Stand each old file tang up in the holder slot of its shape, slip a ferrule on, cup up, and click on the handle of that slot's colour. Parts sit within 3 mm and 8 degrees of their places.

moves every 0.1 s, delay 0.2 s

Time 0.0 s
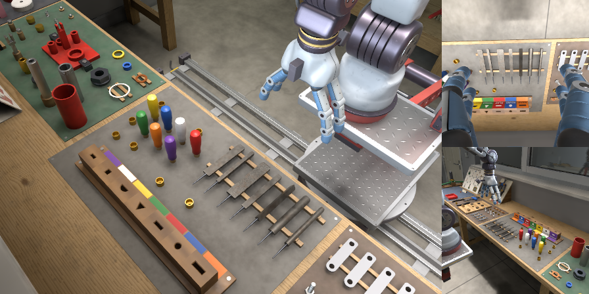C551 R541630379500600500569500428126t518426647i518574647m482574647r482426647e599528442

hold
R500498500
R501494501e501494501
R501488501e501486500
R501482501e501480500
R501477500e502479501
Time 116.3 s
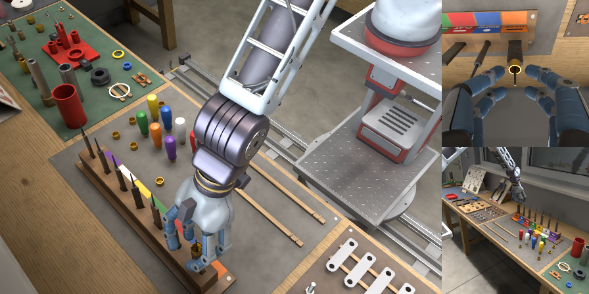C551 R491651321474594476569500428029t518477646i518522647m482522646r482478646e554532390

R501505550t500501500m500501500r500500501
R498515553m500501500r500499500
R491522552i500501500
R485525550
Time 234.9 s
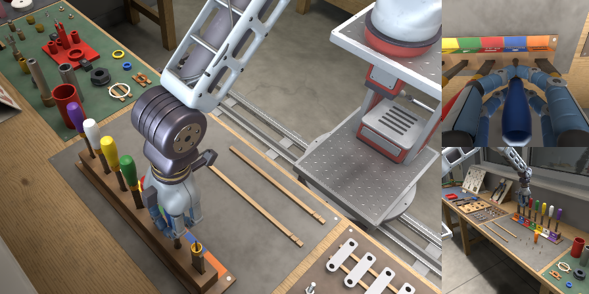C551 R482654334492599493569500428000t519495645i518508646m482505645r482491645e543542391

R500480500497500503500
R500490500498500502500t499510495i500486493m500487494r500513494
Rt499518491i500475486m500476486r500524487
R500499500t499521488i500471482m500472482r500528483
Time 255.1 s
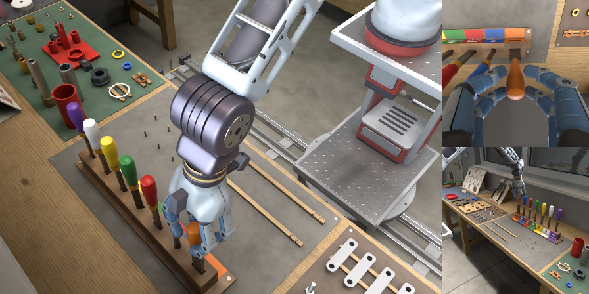C551 R493643323487598488569500428023t519480647i518520646m482520647r482480647e554532390

R511464510t500495500i500505500m500505500r500495500
R520467518t500492500i500508500m500508500r500492500
R530473528
R536482534500500500500
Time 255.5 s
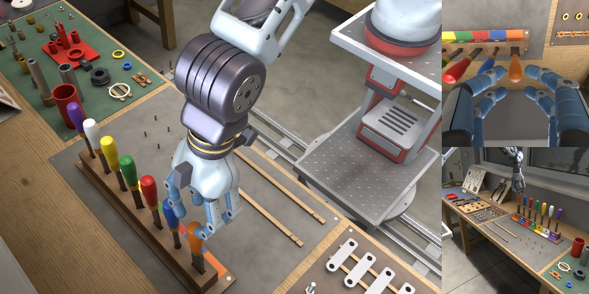C551 R497629326487598487569500428030t519477647i518523646m482523647r482477647e558525394

R540490537r500499500
R541495538
R541497538
R538498535
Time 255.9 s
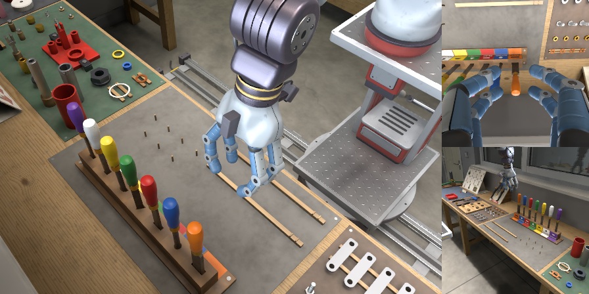C551 R512623341487598487569500428040t519472647i518528647m482528647r482472647e569509406

R528499526
R517500517
R508501508
hold
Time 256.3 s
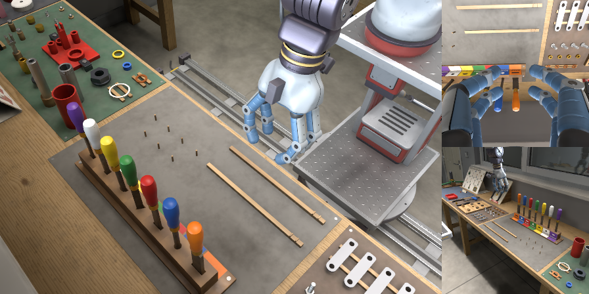C551 R526622354487598487569500428040t519472647i518528647m482528647r482472647e579500416

hold
hold
hold
hold
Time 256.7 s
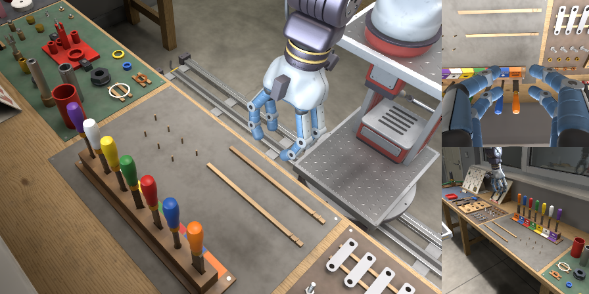C551 R528622355487598487569500428040t519472647i518528647m482528647r482472647e581499417

hold
hold
hold
hold
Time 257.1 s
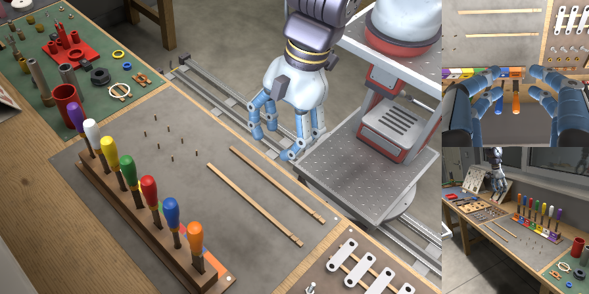C551 R528622355487598487569500428040t519472647i518528647m482528647r482472647e581499417

hold
hold
hold
hold
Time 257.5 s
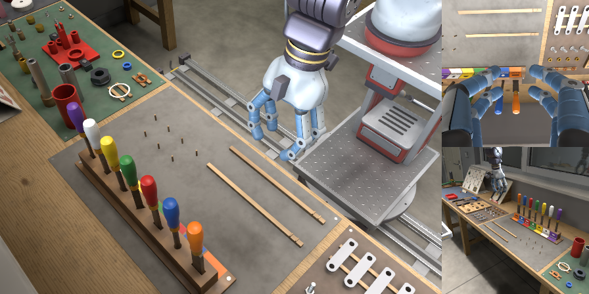C551 R528622355487598487569500428040t519472647i518528647m482528647r482472647e581499417

done
